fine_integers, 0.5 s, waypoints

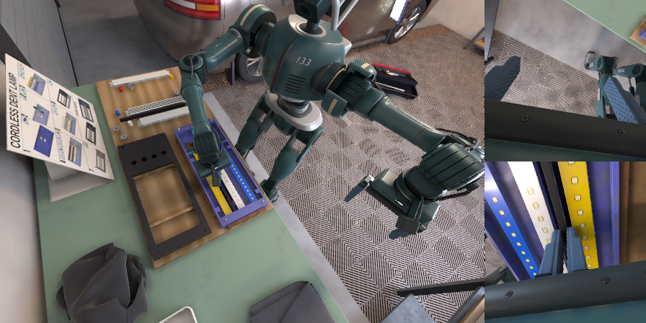R 469 68 868, -19 5 -98, 95 -26 -19, 7. L 352 479 1101, 0 0 -100, 0 -100 0, 110. Base. Camera 748 365 1564, -47 -34 -82, -71 69 12
46949,6751,86847,-23706,-18150,1785,684,35171,47933,110083,-31414,-6,-44,11000,0,0,0

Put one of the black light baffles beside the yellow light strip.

46609,6782,86579,-24779,-19031,147,0,35164,47963,110093,-31415,-6,-41,11000,0,-1,0
